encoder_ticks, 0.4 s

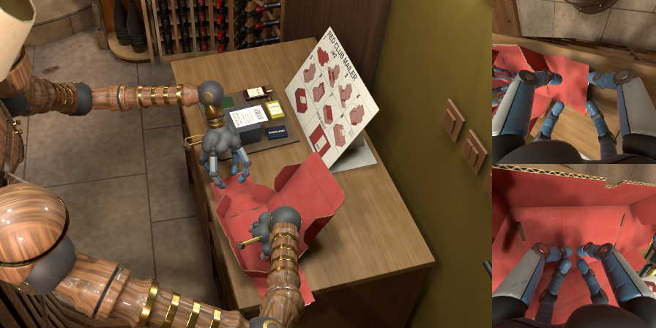R joints 41 71 -111 97 77 -50 13, 646 -40 827, 5 40 -92, 69 64 32, 21, tips 0 -20 178, 21 0 179, 0 21 179, -21 0 179. L joints 68 44 -88 101 68 -86 -16, 613 217 849, 0 -46 -89, -71 63 -32, 73, tips 0 49 180, 44 0 178, 0 -44 179, -45 4 179. Torso joints 411. Base. Camera 223 -902 2329, 24 59 -77, 93 -38 0
2512,2853,780,3151,2925,1476,2200,21,0,-20,178,21,0,179,0,21,179,-21,0,179,2824,2547,1042,3196,2824,1074,1867,73,0,49,180,44,0,178,0,-44,179,-45,4,179,411,0,0,2048

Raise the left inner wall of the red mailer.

2511,2844,776,3145,2921,1485,2194,37,0,-36,185,22,0,178,0,22,178,-20,0,179,2796,2554,1070,3241,2838,1052,1923,54,0,39,176,34,0,175,0,-34,175,-35,0,175,410,0,0,2047
